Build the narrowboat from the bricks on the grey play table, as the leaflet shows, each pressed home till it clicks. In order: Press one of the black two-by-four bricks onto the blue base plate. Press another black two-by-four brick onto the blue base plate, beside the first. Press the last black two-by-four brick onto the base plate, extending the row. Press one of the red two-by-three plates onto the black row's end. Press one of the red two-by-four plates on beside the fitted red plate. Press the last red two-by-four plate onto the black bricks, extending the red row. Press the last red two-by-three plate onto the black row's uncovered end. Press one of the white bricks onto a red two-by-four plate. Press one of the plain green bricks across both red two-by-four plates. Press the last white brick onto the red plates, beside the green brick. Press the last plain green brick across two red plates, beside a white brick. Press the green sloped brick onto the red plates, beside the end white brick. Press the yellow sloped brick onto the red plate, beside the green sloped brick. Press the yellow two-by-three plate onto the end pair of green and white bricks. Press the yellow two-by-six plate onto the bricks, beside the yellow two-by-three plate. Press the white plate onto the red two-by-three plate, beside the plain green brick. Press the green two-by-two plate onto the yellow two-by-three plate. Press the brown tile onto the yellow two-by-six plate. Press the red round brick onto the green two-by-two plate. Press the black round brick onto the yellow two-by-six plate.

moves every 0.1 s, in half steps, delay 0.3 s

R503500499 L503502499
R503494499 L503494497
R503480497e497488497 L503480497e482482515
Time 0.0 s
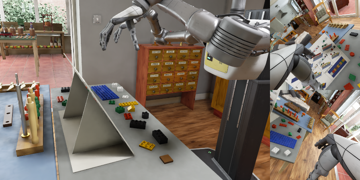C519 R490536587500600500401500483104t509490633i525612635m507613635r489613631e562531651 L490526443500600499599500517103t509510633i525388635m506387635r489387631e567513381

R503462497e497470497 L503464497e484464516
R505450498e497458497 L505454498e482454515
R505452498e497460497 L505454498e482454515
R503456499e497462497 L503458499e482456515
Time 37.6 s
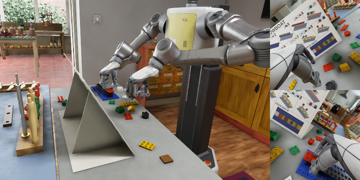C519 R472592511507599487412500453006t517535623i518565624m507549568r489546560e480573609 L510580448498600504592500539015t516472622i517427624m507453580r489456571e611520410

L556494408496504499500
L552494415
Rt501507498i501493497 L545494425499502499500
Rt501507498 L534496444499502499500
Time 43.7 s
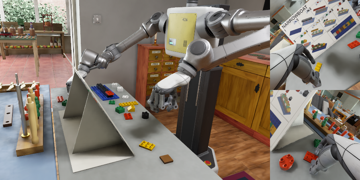C519 R434602494511599490432500427009t517533622i518569624m507547580r489544571e469559602 L530577413500600500594500535015t516472622i517427624m507453580r489456571e639496413

R503488500m500500497r500500497
R504476501m500500497r500501497
R512464508500502500500m500500497r500501497
R524460516500506500500
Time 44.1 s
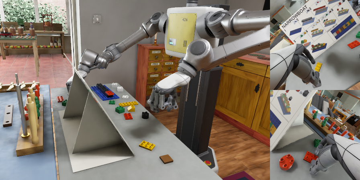C519 R434602494511599490432500427009t517533622i518569625m507547575r489544567e469559602 L530577413500600500594500535015t516472622i517427624m507453580r489456571e639496413

R542462532500512500500m500500497r500501497e497498546
R555466546500516500500t501507498i501493497m500501497
R569474558501520499500t501508497i501491496r500501498
R576482562501522499500t501510497r500501499
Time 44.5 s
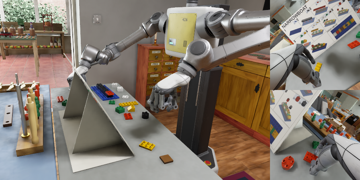C519 R436596496511599489430500428009t517533623i518569624m507548571r489545563e468558604 L530577413500600500594500535015t516472622i517427624m507453580r489456571e639496413

R579492565503522500500t501511497i502489495
R577498563503520500500t501512496i502488494
R570504557501520499500t501512496i502487494m500500499
R559508548501516499500t501512496
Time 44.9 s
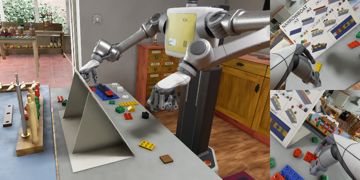C519 R449589507509599487421499439009t517533623i518569624m507548568r489546561e470561613 L530576413500600500594500535015t516472622i517427624m507453580r489456571e639496413

R542512532503512500500t501512496e521512537
R525514517t501512496
R513514506t501511496i502489495
R507510501501500499500t500507498i501493497r500500499
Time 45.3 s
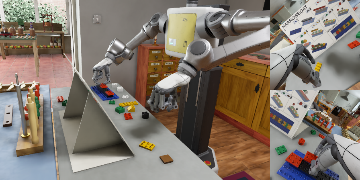C519 R463589519507599486413499451009t517533623i518569624m507548568r489547561e477568621 L530577413500600500594500535015t516472622i517427624m507453580r489456571e639496413

R504504498501500499500t500506498i501494497
Rt500506498m500500501r500500501
Rt500506498r500500501
Rt500506498
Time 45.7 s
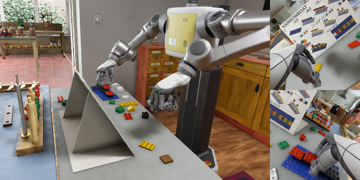C519 R466591522507599487412500453009t517533623i518569624m507548567r489547560e479569622 L530577413500600500594500535015t516472622i517427624m507453580r489456571e639496413

R501502499
R501508496501502499500
R501514493504504498500
R501516493
R501514496
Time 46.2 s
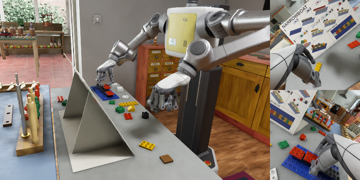C519 R466592522507599487412500453009t517533623i518569624m507548568r489547561e479569622 L530577413500600500594500535015t516472622i517427624m507453580r489456571e639496413

R504510498
R504506498
R503504497
R503506497
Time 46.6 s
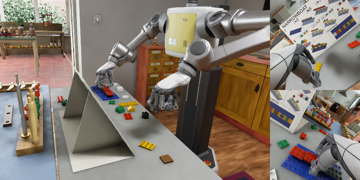C519 R465594521508599489411502455009t517533623i518569624m507548568r489547561e479570621 L530577413500600500594500535015t516472622i517427624m507453580r489456571e639496413

R504512498
R504518501t500504499i501495499
R506528502500500500500t500502500i500498500
R506534502t500500501i500500501
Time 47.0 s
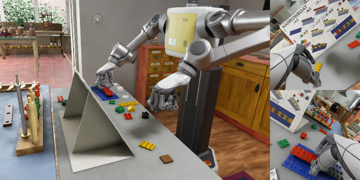C519 R466595520508599489411502455009t517533622i518569624m507548568r489547561e480571620 L530577413500600500594500535015t516472622i517427624m507453580r489456571e639496413

R506532500t500499501
R504526501t500498502i500501500
R503512500
R501500499t499498502i500499500m500499506r500499506
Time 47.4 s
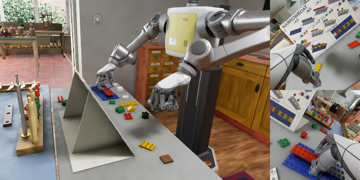C519 R466597521507599488411500454010t517534620i518570624m507548568r489547561e481572621 L530576413500600500594500535015t516472622i517427624m507453580r489456571e639496413

R501496499t500499500m500499503r500499502
R501494499t500500499i500500501m500501498r500501498
R503492500t500500499i500501500m500501496
R503492500t500499500i500502500
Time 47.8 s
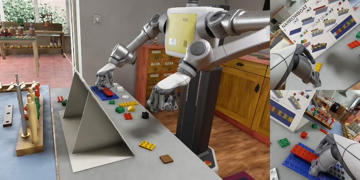C519 R466596520508599488411502454010t517533621i518570624m507548572r489546564e481572621 L530577413500600500594500535015t516472622i517427624m507453580r489456571e639496413

R501488499i500503500m500499502r500499502
R501484499t500498501m500499506r500497506
R501488499t499498502m500500506r500497507
Rt499498502m499500507r500498507e494490522
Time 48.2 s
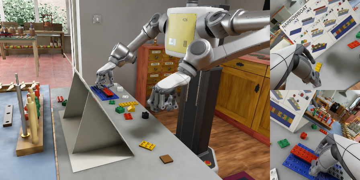C519 R466595521508599488411502455011t517532620i518571624m507548568r489547561e480571621 L530576413500600500594500535015t516472622i517427624m507453580r489456571e639496413

R504500498t500498501m499499506
Rr500500503
R501500499m500500502
R494494495
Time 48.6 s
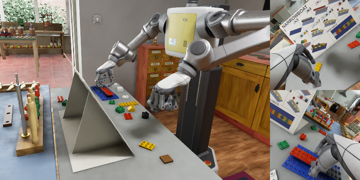C519 R465593521507599488411501455014t516530622i518573624m507547577r489543569e479570620 L530577413500600500594500535015t516472622i517427624m507453580r489456571e639496413

R481488488
R459488480
R439492470
R423496463
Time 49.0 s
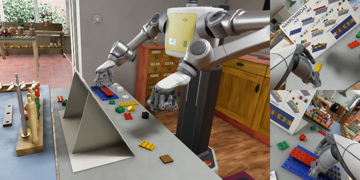C519 R464592520508599488411502454015t516529622i518573624m506547580r489543571e478570620 L530576413500600500594500535015t516472622i517427624m507453580r489456571e639496413

R413496460499502501500e474470487
R410498457e474468485
R408502456e476472479
R407504457497502503500e480476474
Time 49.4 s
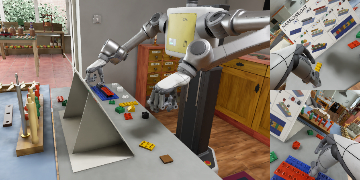C519 R451590514508599489411502454015t516529622i518573624m506547580r489543571e474566615 L530577413500600500594500535015t516472622i517427624m507453580r489456571e639496413

R407508457e484478470
R411512458e485478465
R415516460e488478462
R429520466497502503500
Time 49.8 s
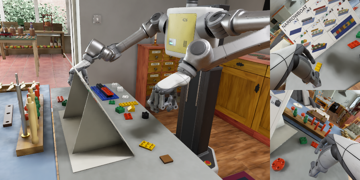C519 R431591505508599488410502455015t516529622i518573624m506547580r489543571e469559607 L530577413500600500594500535015t516472622i517427624m507453580r489456571e639496413

R443524474
R466528484
R485526492
hold
